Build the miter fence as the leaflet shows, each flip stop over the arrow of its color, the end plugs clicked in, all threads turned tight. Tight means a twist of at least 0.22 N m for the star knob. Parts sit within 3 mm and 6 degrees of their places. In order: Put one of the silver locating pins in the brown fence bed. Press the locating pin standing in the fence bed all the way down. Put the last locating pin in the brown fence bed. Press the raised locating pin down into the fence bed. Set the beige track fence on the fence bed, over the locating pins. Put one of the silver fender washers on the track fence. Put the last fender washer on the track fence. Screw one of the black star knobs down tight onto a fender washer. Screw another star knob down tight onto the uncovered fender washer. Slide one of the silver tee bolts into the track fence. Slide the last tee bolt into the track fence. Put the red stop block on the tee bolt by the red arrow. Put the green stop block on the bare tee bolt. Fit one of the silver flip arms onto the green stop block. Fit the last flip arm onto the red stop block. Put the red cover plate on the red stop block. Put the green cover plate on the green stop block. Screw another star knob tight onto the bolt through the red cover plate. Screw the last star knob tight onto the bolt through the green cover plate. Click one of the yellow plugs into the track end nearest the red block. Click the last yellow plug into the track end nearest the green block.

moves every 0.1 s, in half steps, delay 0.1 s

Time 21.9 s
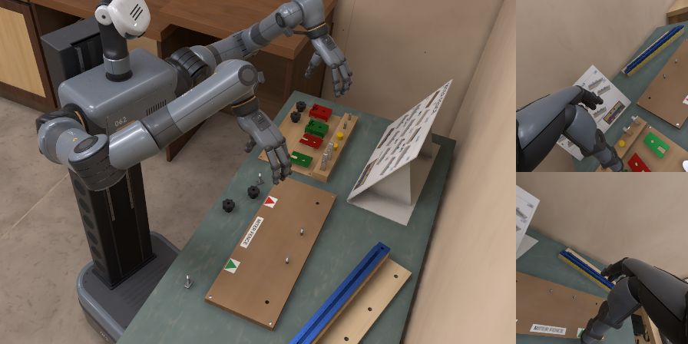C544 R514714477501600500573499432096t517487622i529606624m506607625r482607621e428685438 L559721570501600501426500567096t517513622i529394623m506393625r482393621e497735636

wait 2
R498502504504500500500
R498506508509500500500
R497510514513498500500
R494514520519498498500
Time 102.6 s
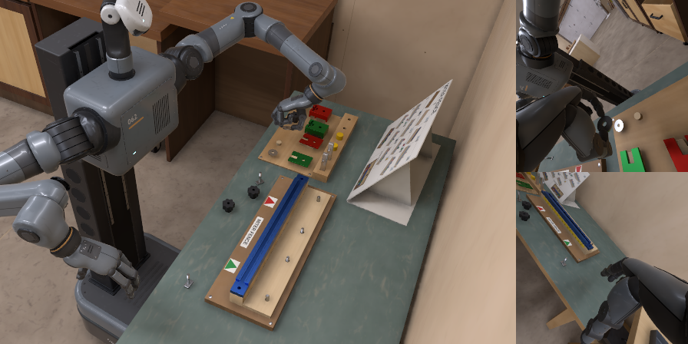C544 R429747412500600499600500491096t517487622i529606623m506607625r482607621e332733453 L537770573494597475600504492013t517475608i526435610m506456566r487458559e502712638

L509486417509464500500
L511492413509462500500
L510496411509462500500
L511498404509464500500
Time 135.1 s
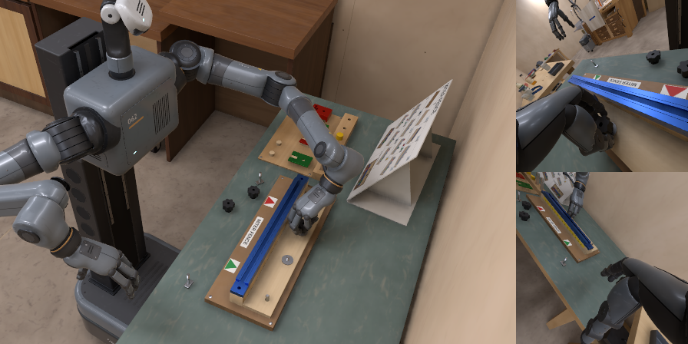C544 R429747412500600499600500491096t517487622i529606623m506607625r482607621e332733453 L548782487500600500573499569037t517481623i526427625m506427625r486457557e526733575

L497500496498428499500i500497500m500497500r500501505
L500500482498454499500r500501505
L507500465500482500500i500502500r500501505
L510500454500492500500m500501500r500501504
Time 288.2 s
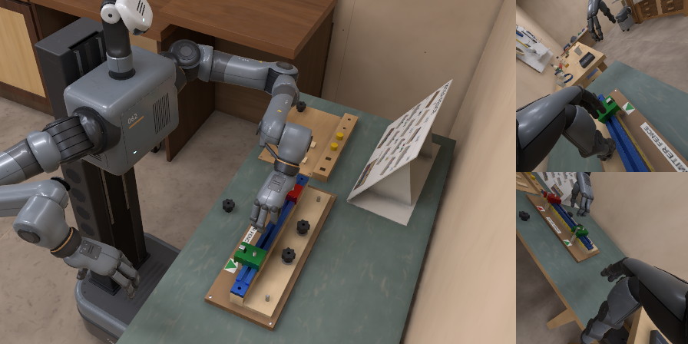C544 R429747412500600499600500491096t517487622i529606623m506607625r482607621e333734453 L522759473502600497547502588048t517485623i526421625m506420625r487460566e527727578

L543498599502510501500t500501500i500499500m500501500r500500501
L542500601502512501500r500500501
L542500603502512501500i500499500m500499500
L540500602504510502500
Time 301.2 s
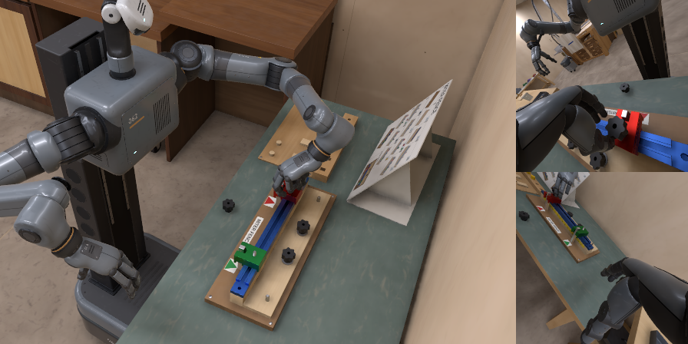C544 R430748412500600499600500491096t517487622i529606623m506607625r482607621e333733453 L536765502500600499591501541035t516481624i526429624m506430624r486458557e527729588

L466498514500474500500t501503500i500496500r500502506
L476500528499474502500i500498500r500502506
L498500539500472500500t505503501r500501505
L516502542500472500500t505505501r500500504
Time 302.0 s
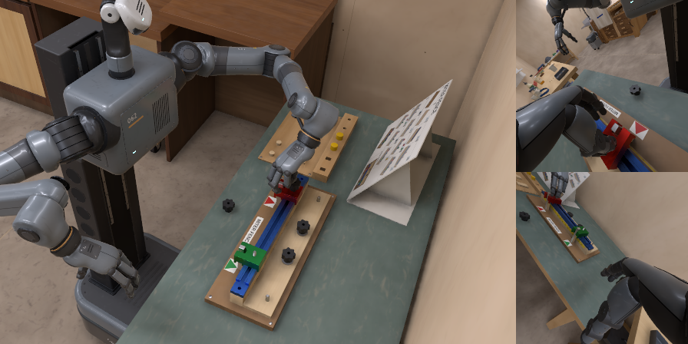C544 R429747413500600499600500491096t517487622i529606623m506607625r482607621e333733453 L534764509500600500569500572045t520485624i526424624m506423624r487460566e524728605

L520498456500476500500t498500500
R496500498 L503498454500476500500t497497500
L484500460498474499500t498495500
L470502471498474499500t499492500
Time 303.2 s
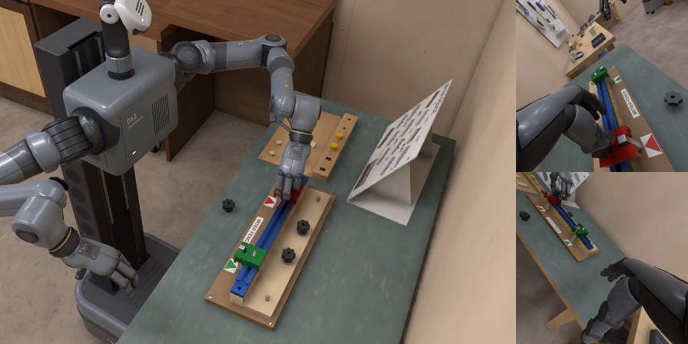C544 R429747413500600499600500491096t517487622i529606623m506607625r482607621e333734453 L535764505501600500519500598037t522477623i526424624m506423624r487460566e521725613

R502502496 L549504480500476500500t493506500
L534502464500476500500t493500499
L511500456500476500500t494495500e512502472
R496500498 L491498457500476500500t497492500e510500476
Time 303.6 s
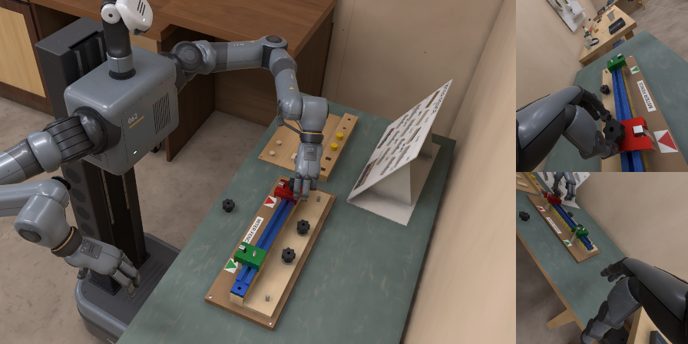C544 R430747413500600499600500491096t517487622i529606623m506607625r482607621e333734452 L545765503500600500500500600053t517493624i526424624m506423624r487460566e522726611

L472500472498474499500t500492500
L461500489498474499500t503492500
R499500502 L461502514500474500500t505495500
L470504532500474500500t506500500
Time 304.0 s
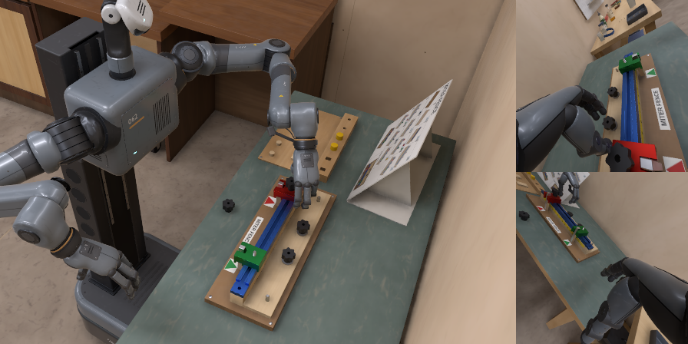C544 R429747412500600499600500491096t517487622i529606623m506607625r482607621e333734453 L542764496500600499482501598041t512481623i526424624m506423624r487460566e523726608

L488504545502474501500t505506501
L509504552502474501500t502511502
R504496505 L530504547500474500500t499513502
L548504534501474498500t495512501
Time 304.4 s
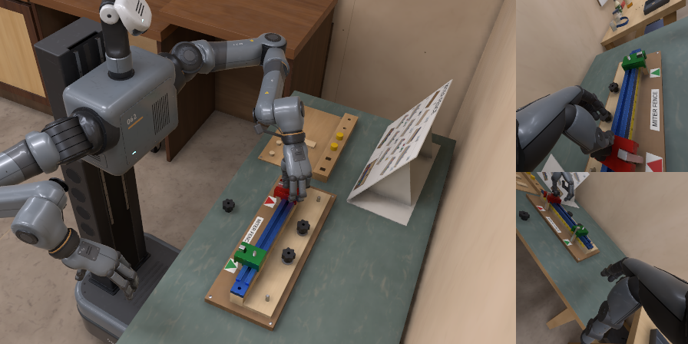C544 R428748412500600499600500491096t517487622i529606623m506607625r482607621e333734453 L538764503500600500464500593036t522475623i526424624m506423624r487460566e520724615

L557504511501474498500t492509500
L550504490500474500500t492501499
R499502497 L531502471500474500500t495497500
L511500461501476498500t498495500
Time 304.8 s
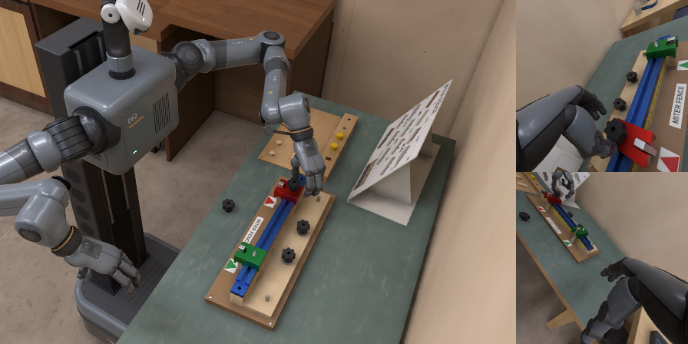C544 R430747413500600499600500491096t517487622i529606623m506607625r482607621e333734452 L548765507500600500446501584051t516491624i526424624m506423624r487460566e519725616

L491498461501476498500t501493500
L474500471500474500500t504492500
L460500486500474500500t509494501
L454502506500474500500t509500501
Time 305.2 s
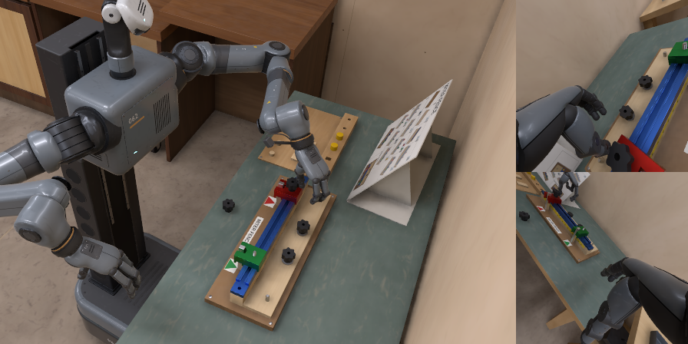C544 R430747413500600499600500491096t517487622i529606623m506607625r482607621e333734453 L549765500500600500431500573042t509482623i526424624m506423624r487460566e523728607

L462504530500474500500t508506501e495494513
L479504550500472500500t504508501e491488527
L503504555502474501500t500509501e488492532
R505498503 L524502553503474499500t496509501
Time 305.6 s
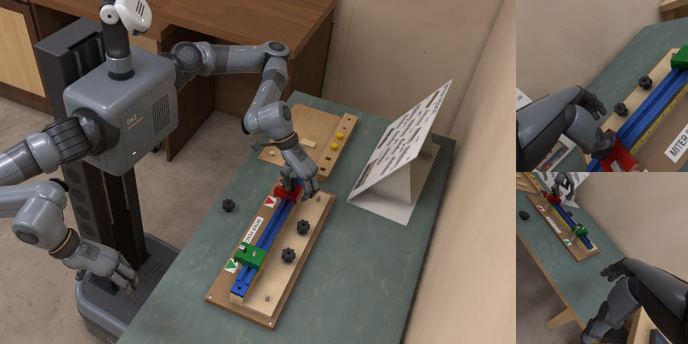C544 R429748412500600499600500491096t517487622i529606623m506607625r482607621e333734453 L541765503500600500419501558038t523478623i526424624m506423624r487460566e522728608

L542502537503474499500t494505500
L547502518500474500500t493500499
L545502496500474500500t495495499
R498500499 L534502477501474498500t497492499
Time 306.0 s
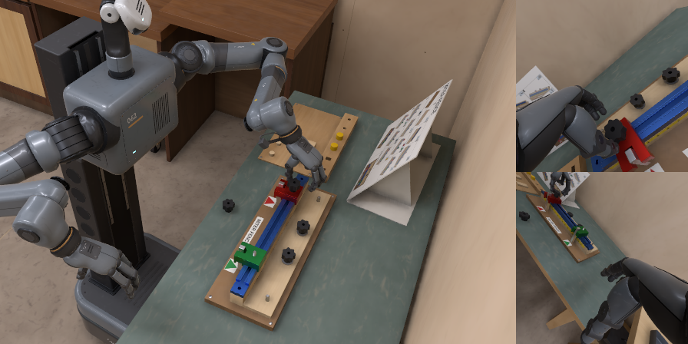C544 R429747413500600499600500491096t517487622i529606623m506607625r482607621e333733453 L548765511500600500409500541053t518492624i526424624m506423624r487460566e521727612

L514500464501476498500t500489500
L494500459500476500500t504490500
L474500468500474500500t507494501
R496502498 L459500483500474500500t508500501
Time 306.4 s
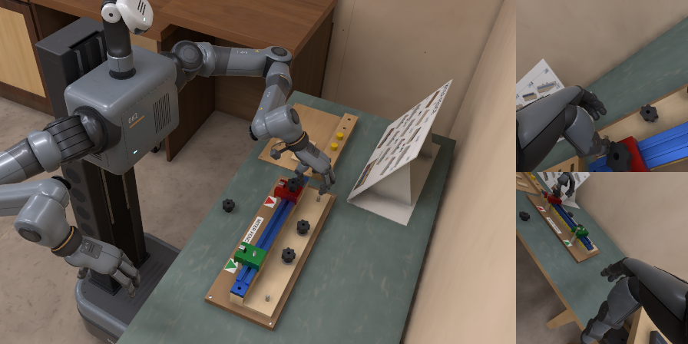C544 R430747413500600499600500491096t517487622i529606623m506607625r482607621e333734453 L552765506500600500403500524040t511480622i526424624m506423624r487460566e524730601

L453502505500474500500t506504501
L453502525501474498500t503507501
R503498504 L460502533502480501500t500507501e499502506
L472500528502486501500t498507501e502486510
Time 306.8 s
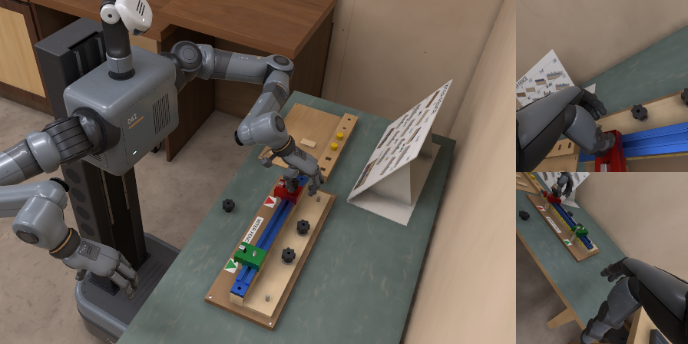C544 R429748412500600499600500491096t517487622i529606623m506607625r482607621e333734453 L543766505501600500400501504039t521479623i526424624m506423624r487460566e525733595

L486500518500492500500t497503500e501484507
R501500498 Lt497500499
hold
R498500499 L499500497t499499500
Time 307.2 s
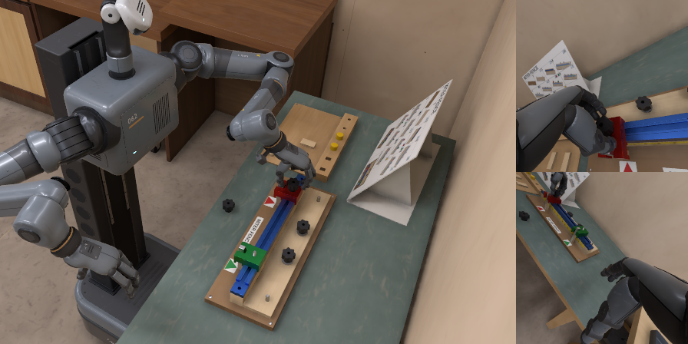C544 R429747412500600499600500491096t517487622i529606623m506607625r482607621e333733453 L539766509500600500400500497044t518484624i526424624m506423624r487460566e525731597

hold
L500500500
hold
hold
L500500500500506500500t500503500i500497500m500497500
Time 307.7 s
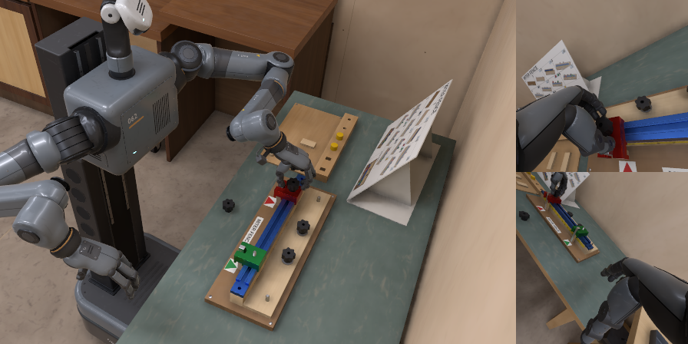C544 R429747412500600499600500491096t517487622i529606623m506607625r482607621e333734453 L539766509500600500400500497043t517483624i526424624m506423624r487460566e525731597

L501502498500514500500t500508500i501491500m500491500
L501500498500524500500t500510500i501490500m500490500
L500500500500530500500
L499500502500534500500
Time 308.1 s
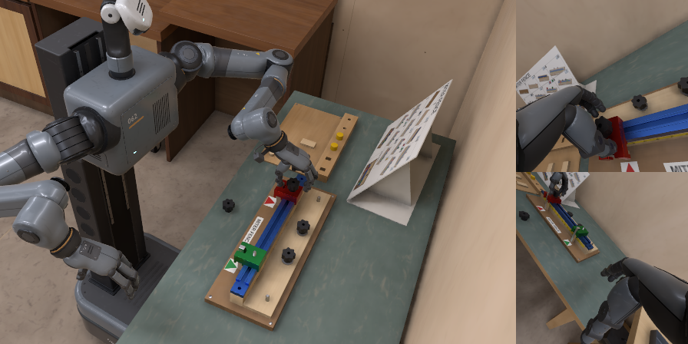C544 R429747412500600499600500491096t517487622i529606623m506607625r482607621e333734453 L540766509500600501401500511060t517491624i527415624m506415625r487460566e525730600

L499500502500536500500
L499500502500538500500
L500498500500538500500
L500498500498536499500
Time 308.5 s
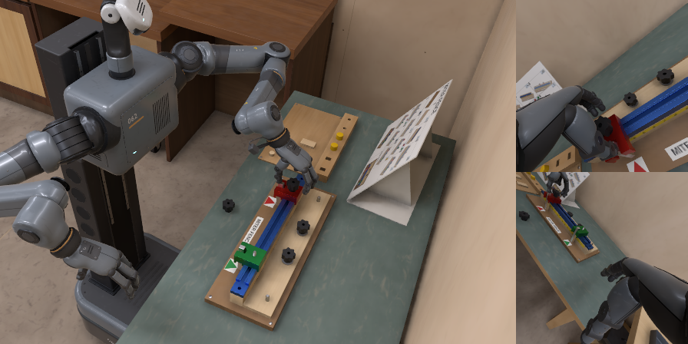C544 R429747412500600499600500491096t517487622i529606623m506607625r482607621e333734453 L539766509501600501407500538064t517493624i527413624m506413624r487460566e523728607

L500500500498536499500e488482532
L500500500500536500500
L500500500499536502500
L502500501499536502500
